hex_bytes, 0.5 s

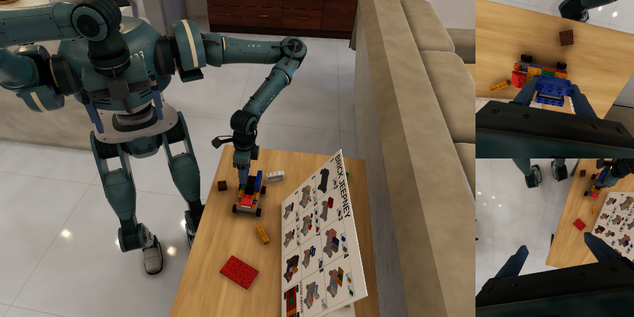R -234 424 550, 0 100 0, 95 0 32, 110. L -2 819 764, 0 100 0, 24 0 97, 63. Base. Camera 929, -2 70 71, 100 3 0

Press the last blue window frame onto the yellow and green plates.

80080080080080080000081E7E789A7FA7FC7F184E800800800
